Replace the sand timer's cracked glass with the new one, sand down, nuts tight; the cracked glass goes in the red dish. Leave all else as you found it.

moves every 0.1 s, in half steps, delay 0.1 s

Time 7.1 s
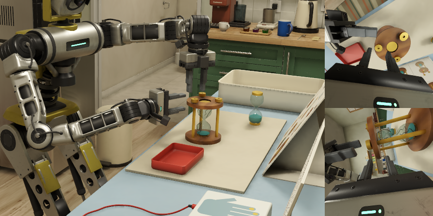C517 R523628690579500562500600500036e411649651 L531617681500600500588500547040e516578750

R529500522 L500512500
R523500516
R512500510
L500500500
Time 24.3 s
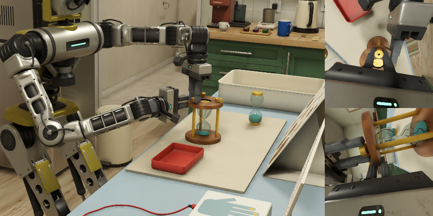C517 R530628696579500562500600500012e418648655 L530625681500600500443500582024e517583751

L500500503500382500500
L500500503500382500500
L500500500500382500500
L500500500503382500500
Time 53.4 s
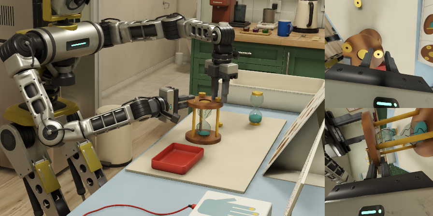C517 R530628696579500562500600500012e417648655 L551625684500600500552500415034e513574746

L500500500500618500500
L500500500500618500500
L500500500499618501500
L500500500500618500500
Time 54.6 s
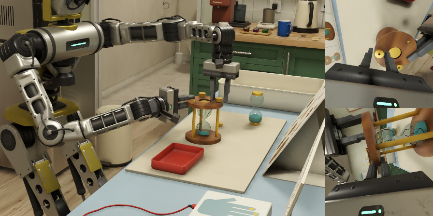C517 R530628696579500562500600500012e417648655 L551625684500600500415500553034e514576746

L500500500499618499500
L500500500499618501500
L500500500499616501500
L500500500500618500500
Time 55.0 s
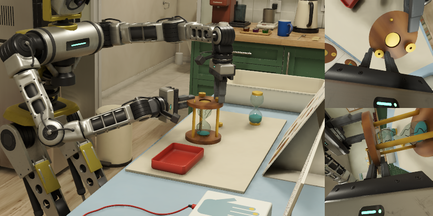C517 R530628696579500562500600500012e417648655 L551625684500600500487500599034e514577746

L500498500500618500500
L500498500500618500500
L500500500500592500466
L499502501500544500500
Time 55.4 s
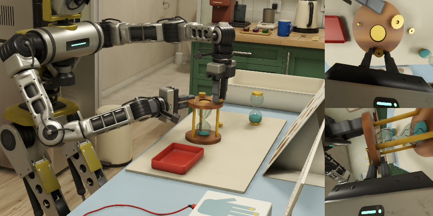C517 R530628696579500562500600500012e417648655 L551625684500600500567500574033e514577746

hold
hold
L500502500500472500500
L500500500500426500500e499492501
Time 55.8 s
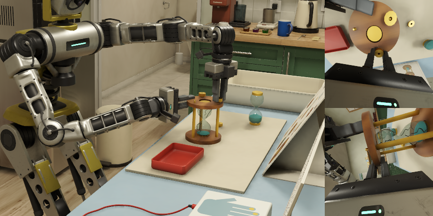C517 R530628696579500562500600500012e417648655 L551625684500600500573500568023e514578746

L500500500500394500500
L500500500500384500500
L500500500500382500500
L500500500501382501500
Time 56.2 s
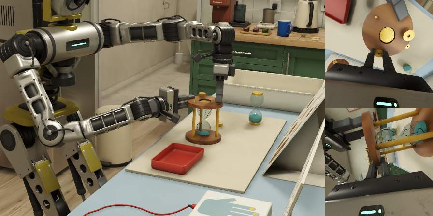C517 R530628696579500562500600500012e418648655 L551625684500600499504501600023e514576746

L499500499501382501500
L499500499501382499500
L499500499501382499500
L500500497500382500500
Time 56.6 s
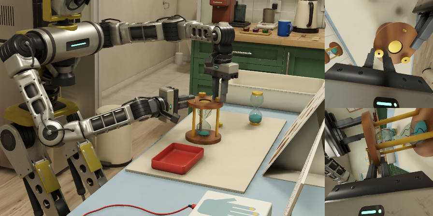C517 R530628696579500561500600500012e417648655 L551625684500600500425500566023e514576746

L500500497500382500500
L500500497500382500500
L500500497500382500500
L501500499500382500500
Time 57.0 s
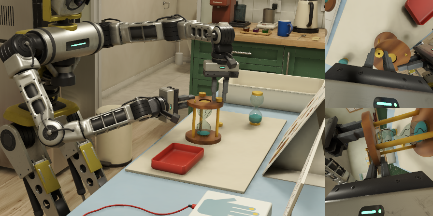C517 R530628696579500561500600500012e418648655 L551625684500600500401500483023e514576746

L503500497500382500500
L503500497500380500500
L503500497500380500500
L503500497500382497500e499490501
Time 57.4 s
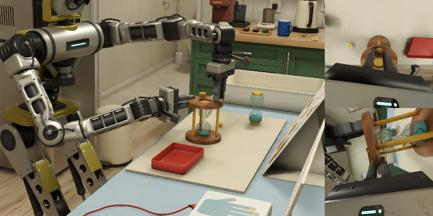C517 R530628696579500561500600500012e418648655 L550625684499600500452500412023e513575746

L504500499501382499500
L503500500500382500500
L503500500501382499500
L503500500501382499500
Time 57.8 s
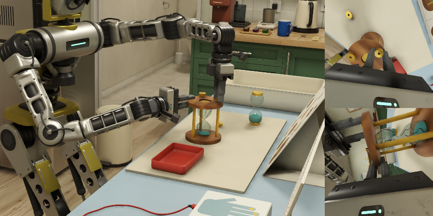C517 R530628696579500562500600500012e418648655 L550625684499600500538500407023e513574746

L503500500501382499500
L504500502501382499500
L504500502501382499500
L501500501501382501500
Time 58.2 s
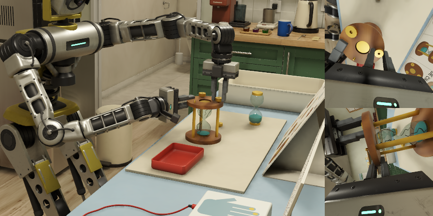C517 R530628696579500562500600500012e417648655 L550625684500600499596500471023e513573746

L501500501501408501500
L501500501500454500500
hold
hold
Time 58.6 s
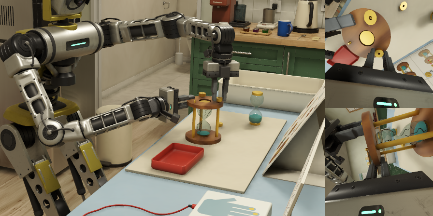C517 R530628696579500562500600500012e417648655 L551624684500600499597500524023e513573746

hold
L501500501500500500511
hold
hold
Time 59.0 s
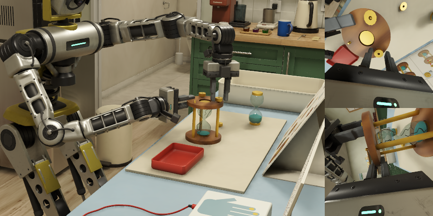C517 R530628696579500562500600500012e417648655 L551625684500600499597500524034e513573746

hold
L499500499500528500500
L499500499500574500500
L500500500500604500500
L499500501500614500500
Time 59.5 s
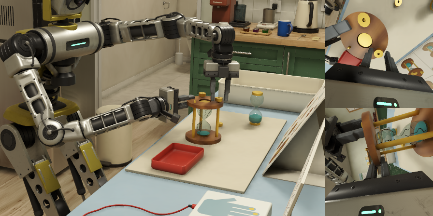C517 R530628696579500562500600500012e417648655 L551625684500600500600500498034e513573746

L499500501500616500500
L500500500500616500500
L500500500499616499500
L499500499499616499500
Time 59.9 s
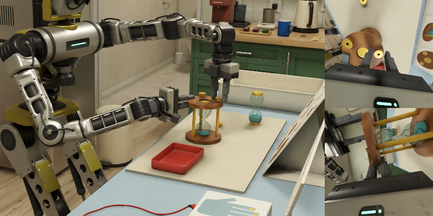C517 R530628696579500562500600500012e417648655 L551625684500600500563500423034e513574746

L500500500500616500500
L500500500500616500500
L500500500500616500500
L500500500500616500500
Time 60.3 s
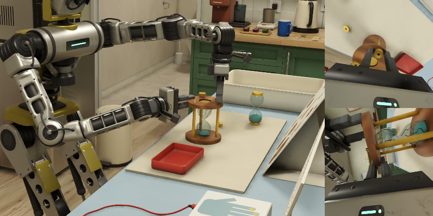C517 R530628696579500562500600500012e417648655 L551625684500600500481500402034e514575746

L500500500499616501500
L500500500499616501500
L501500501500590500466
L500500500499542499500
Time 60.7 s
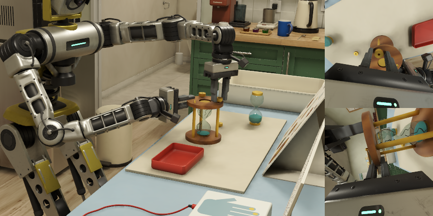C517 R530628696579500562500600500012e417648655 L551625684499600500412499452034e514576746

L499500499499510499500
hold
L500500500500474500500e499492499
L500500500500426500500
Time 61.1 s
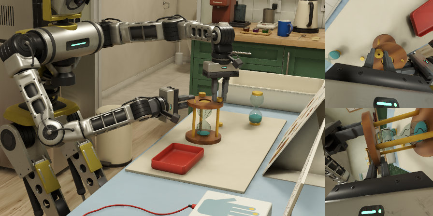C517 R530628696579500562500600500012e417648655 L551625684500600500405500470023e514576746

L500500500501394501500
L500500500501386501500
L500500500501386499500
L500500500501384499500
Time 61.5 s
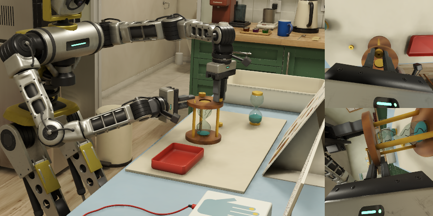C517 R530628696579500562500600500012e417648655 L551625684500600500446500416023e513575746

L500500500500384500500
L500500500500384500500
L500500500500384500500
L499500499500384500500
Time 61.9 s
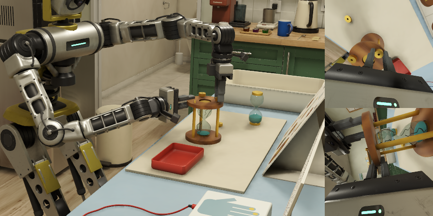C517 R530628696579500562500600500012e417648655 L551625684500600500530500404023e513574746

L500500497501384501500
L499500499501384501500
L501500499500384500500
L501500499500386500500
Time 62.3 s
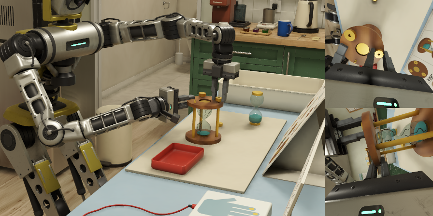C517 R530628696579500561500600500012e417648655 L551625684500600500592500462023e513573746

L501496499500412500500
L501492499499456499500
L501492499
hold
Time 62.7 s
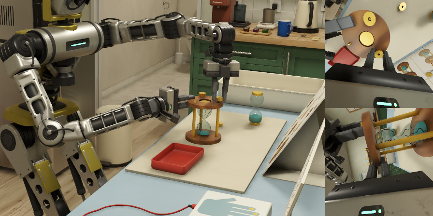C517 R530628696579500561500600500012e417648655 L551624684500600500597500523023e513573746

hold
L501480499
L500464500500504500500
L497462514500524500500
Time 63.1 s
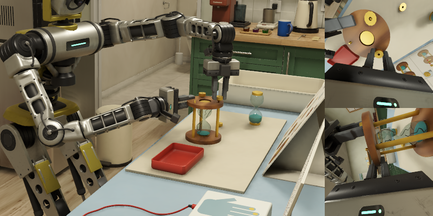C517 R530628696579500561500600500012e417648655 L551622684500600499597500524023e513572746

L494472535500548500500e511474544
L490486566500570500500
L485496590501584501500
L483502603501592501500
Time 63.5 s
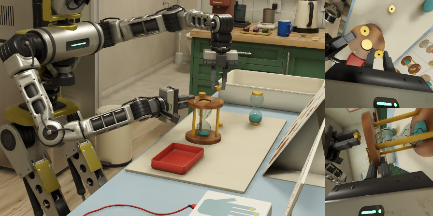C517 R530628696579500562500600500012e418648655 L550616692500600500600500491023e515567756

L483506603500596500500
L484516597500600500500
L485530587501604501500
L489550570501606501500
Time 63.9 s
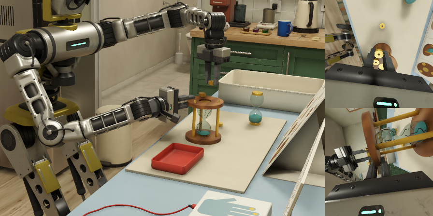C517 R530628696579500562500600500012e417648655 L546618714501600500568499427023e518568781

L492568551501606501500
L496586528500604500500e500534530
L500598511500598500500
L498602504500588500500
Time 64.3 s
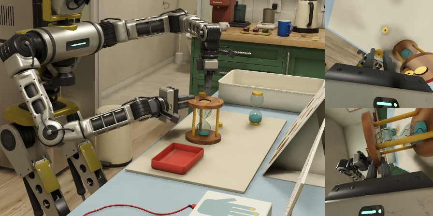C517 R530628696579500562500600500012e417648655 L545632725500600500496500400023e518576792

L499598501499574501500
L500580500499544501500
L500558500500516500500
L500538500
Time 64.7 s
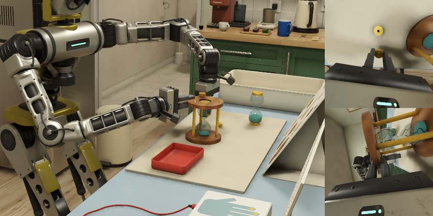C517 R530628696579500562500600500012e417648655 L544653726499600500446500416023e519584792

L500526500
L500514500
hold
hold
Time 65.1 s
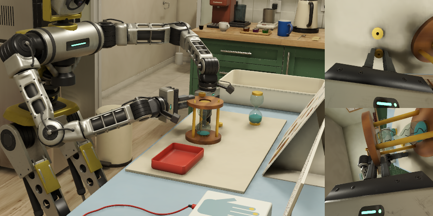C517 R530628696579500562500600500012e417648655 L544659726500600500445500417023e520587791

L500500500500500500517
hold
hold
hold
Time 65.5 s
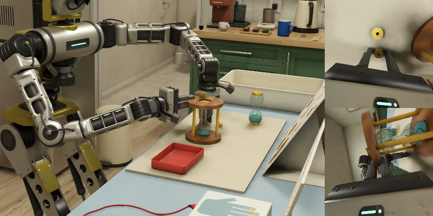C517 R530628696579500562500600500012e417648655 L545659726500600500445500417040e520587791

L500488500
L500466500
L500444500499516499500
L500428500500544500500
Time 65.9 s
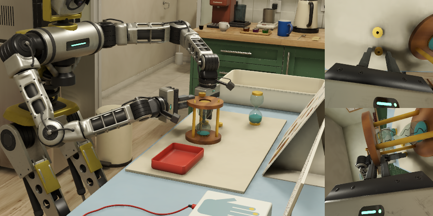C517 R530628696579500562500600500012e417648655 L544655726500600500444500417040e519586791

L500426500500572500500e497466503
L500432500500592500500
L500436500500600500500
L500438500501604501500
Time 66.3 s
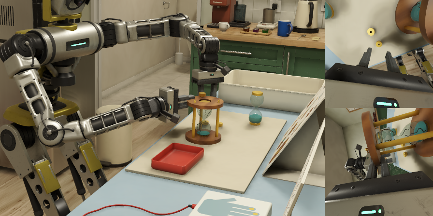C517 R530628696579500562500600500012e418648655 L544639726501600500408501462040e519579793

L499440499501604501500
L499442496499604501500
L499448493499604501500
L496454487500604500500e501480483
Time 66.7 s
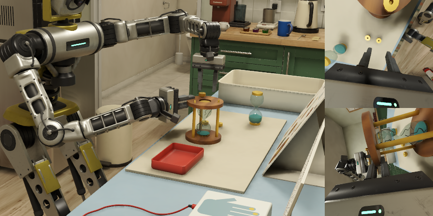C517 R530628696579500562500600500012e417648655 L544626725500600500408500538040e518576793

L495462480500604500500
L495470474500604500500
L491478467500602500500
L490486460500602500500
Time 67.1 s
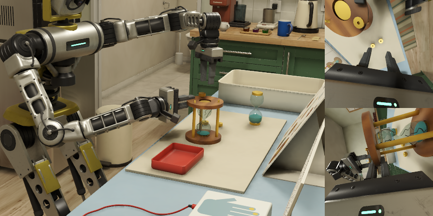C517 R530628696579500562500600500012e417648655 L543618720500600500462500592040e519573789

L489494453500604500500
L488502446500604500500e503496451
L487506444500602500500
L487506444500598500500
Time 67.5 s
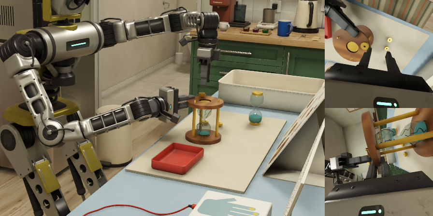C517 R530628696579500562500600500012e417648655 L540617709500600500538500593040e519573779

L488508454500582500500
L491506467500560500500
L496504481500536500500
hold
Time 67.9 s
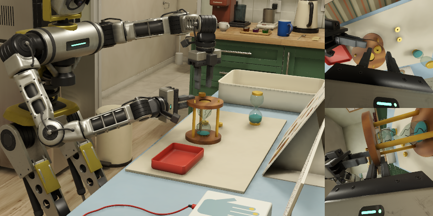C517 R530628696579500562500600500012e417648655 L538619701500600501581499559040e519574770

L499500499
hold
hold
hold
L500514500500502500500
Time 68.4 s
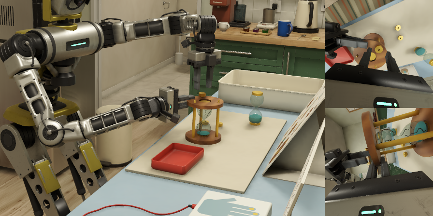C517 R530628696579500562500600500012e417648655 L538619700500600501582499557040e519574769

L499528501500506500494
L500530503500514500500
L501522501500520500500
L500514500500518500500
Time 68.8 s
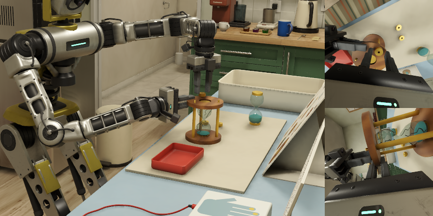C517 R530628696579500562500600500012e417648655 L538623700500600501585500552034e520576770

L499508499500512500500
hold
hold
L500500500500500500466
